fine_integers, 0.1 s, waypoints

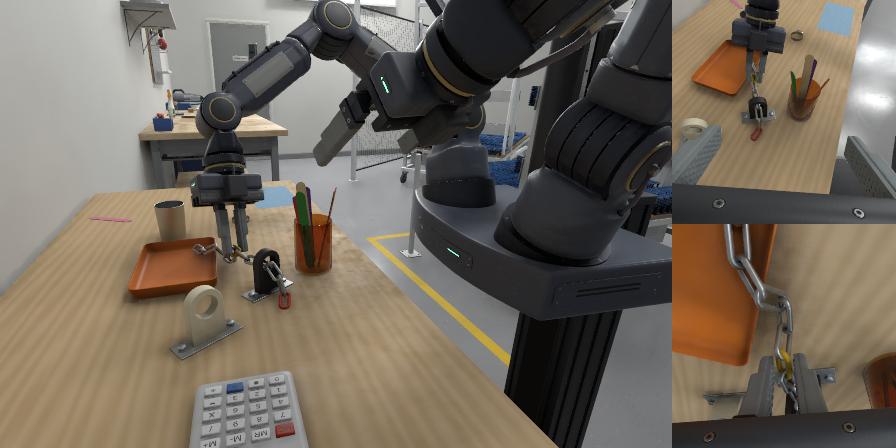R 557 6 52, -6 40 -91, -90 -42 -12, 17. L 392 217 246, 29 -74 -61, -92 -38 2, 110. Base. Camera 522 625 309, -21 -92 -34, -98 22 1
55710,552,5237,-23763,14786,3876,1664,39237,21735,24591,20347,-13470,9881,11000,0,0,0

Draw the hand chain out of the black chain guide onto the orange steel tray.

57483,-1843,7172,-24226,14012,3027,0,39267,21655,24583,20352,-13479,9887,11000,24,-95,1
